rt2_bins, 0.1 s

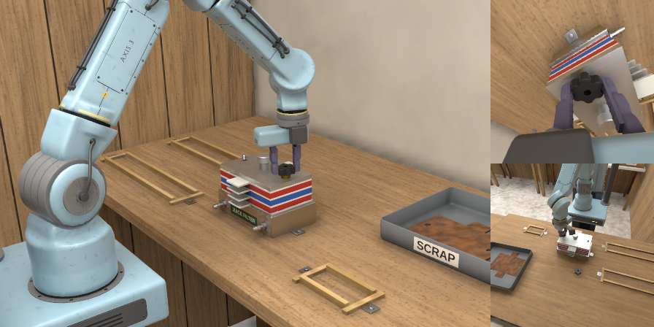R 537 -21 138, 0 0 -100, -94 33 0, 35. Base. Camera -273 -1059 634, 52 78 -35, 82 -57 -5

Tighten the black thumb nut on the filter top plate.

0 126 126 128 128 128 85 255 128 128 128
